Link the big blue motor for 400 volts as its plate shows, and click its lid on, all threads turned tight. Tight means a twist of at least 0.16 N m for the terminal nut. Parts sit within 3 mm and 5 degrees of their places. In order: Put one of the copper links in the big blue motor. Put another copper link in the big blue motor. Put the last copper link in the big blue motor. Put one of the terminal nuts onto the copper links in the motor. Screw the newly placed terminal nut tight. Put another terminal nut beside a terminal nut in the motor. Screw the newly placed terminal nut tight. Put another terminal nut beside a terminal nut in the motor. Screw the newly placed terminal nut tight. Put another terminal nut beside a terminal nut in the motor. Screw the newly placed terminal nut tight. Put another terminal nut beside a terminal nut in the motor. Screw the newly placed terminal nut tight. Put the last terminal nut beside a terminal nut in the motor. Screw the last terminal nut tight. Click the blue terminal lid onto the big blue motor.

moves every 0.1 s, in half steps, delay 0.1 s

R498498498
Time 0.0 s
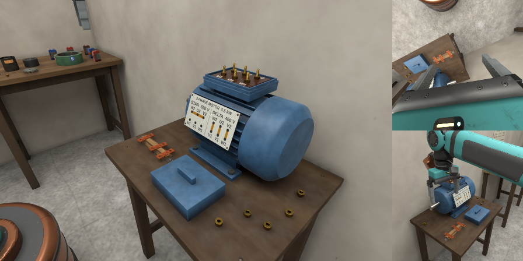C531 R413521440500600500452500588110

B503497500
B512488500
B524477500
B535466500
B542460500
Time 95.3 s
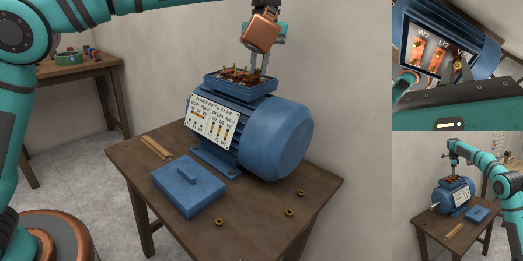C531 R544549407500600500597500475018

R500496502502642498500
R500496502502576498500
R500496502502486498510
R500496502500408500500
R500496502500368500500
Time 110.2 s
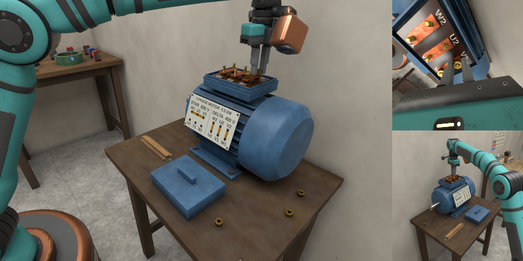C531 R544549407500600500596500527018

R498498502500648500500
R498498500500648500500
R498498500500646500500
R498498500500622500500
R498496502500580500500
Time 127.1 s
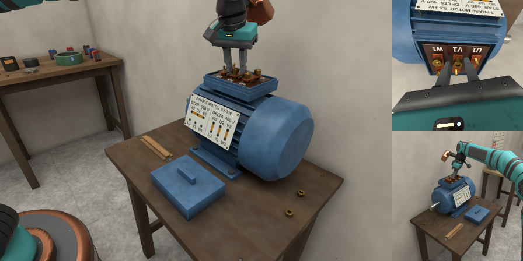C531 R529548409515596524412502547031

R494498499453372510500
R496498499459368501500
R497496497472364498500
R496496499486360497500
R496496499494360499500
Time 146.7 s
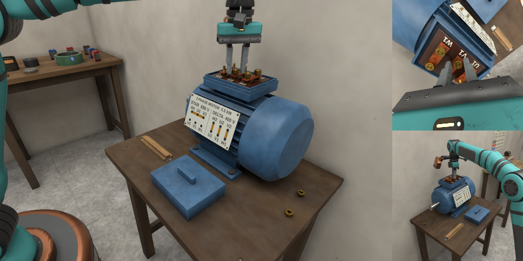C531 R529549409501600500401501484028

R498498502500354502500
R498498500500356502500
R498496500500390500500
R498496500500434500500
hold
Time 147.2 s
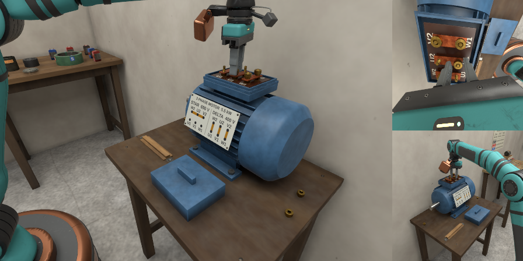C531 R529549409500600500453500412028

hold
hold
hold
R498498500500500500472
hold
hold
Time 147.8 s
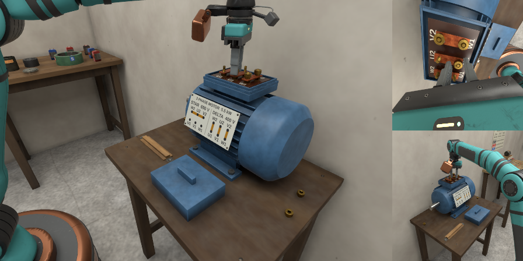C531 R529549409500600500459500409025

hold
R498498502500518500500
R498498502500560500500
R498498502500604500500
R498498502500636500500
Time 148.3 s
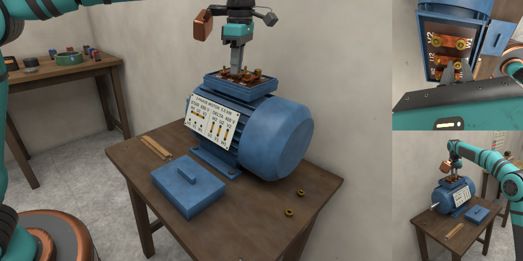C531 R529549409500600500445500416018

R500498502500648500500
R500498502500652498500
R500498502500652498500
R500498502500652498500
R500498502500652498500
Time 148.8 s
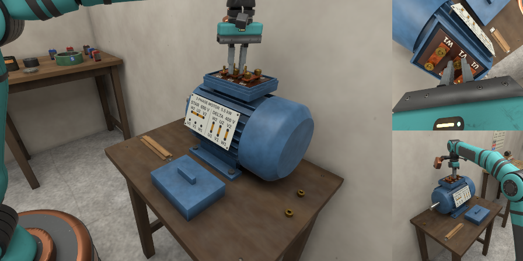C531 R529549409499600500400499501018

R500498502500652498500
R500498502500652498500
R500498502500652500500
R500498502498652500500
R500498502498652500500
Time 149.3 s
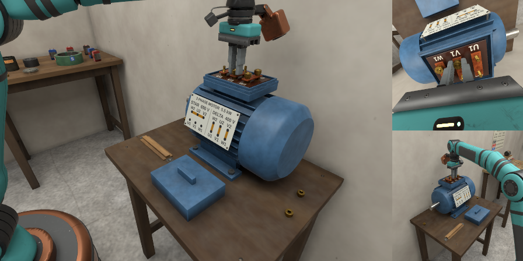C531 R528549409500600501450499586018

R502498502498652500500
R502498502498652498500
R502498502498652500500
R500498502500652500500
R500498502500652500500
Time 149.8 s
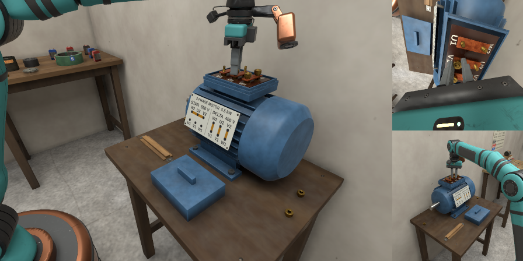C531 R528549409499600500549500587018

R500498502500654500500
R500498500500654500500
R500498500500652500500
R500498500500652500500
R500498502500654500500
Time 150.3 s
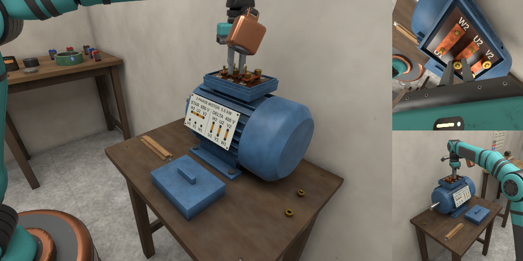C531 R529549409500600501600500502019

R500498502500636500500
R500498500500594500500
hold
hold
hold
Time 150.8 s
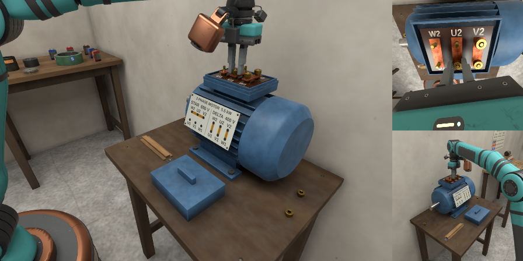C531 R529549409500600500577500436019

hold
R498496500500502500513
hold
hold
R496498499500500500500
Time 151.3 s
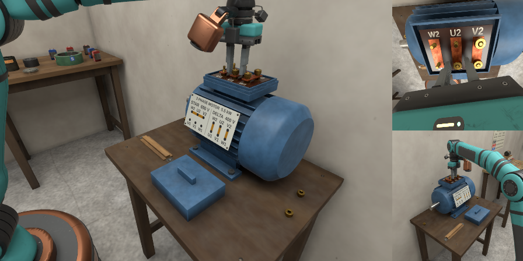C531 R529549409500600501576500435032

hold
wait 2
R498496502498458500496
R498496502498416500500
R498496502498380500500
R498496500500366500500
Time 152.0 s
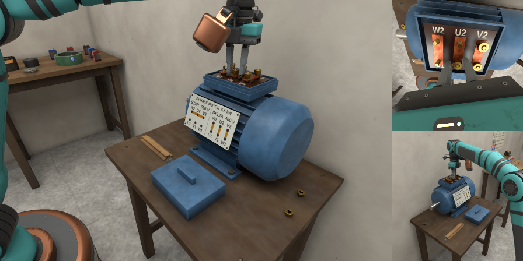C531 R529549409500600500590500456028

R498496500500364500500
R498496500500370500500
R498498502500404500500
hold
hold
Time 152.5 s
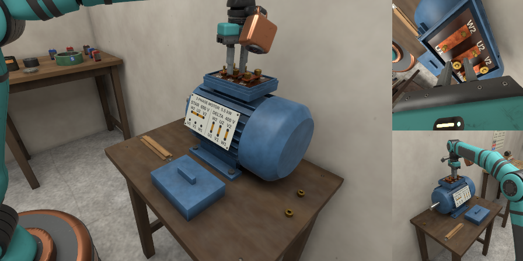C531 R529549409499600500593501538028

hold
hold
R498496500500500498472
hold
hold
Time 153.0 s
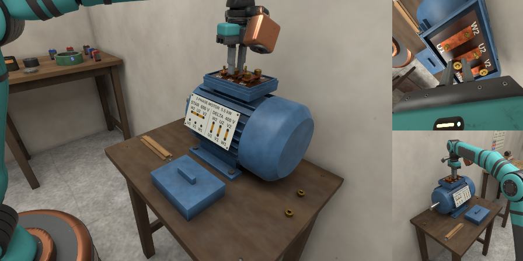C531 R528549409500600500591500542019

hold
R500496500500506500500
R500496500500542500500
R500496500500584500500
R500496502500618498500
R500496502500632498500
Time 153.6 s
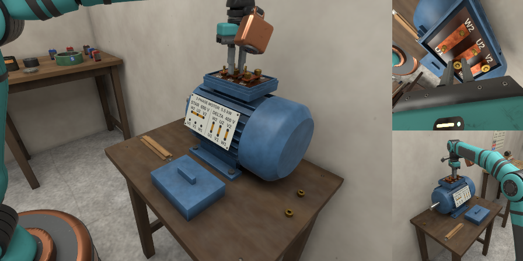C531 R529549409500600500598500519019

R500496502500638498500
R500498500500632500500
R498498500500598500500
hold
hold
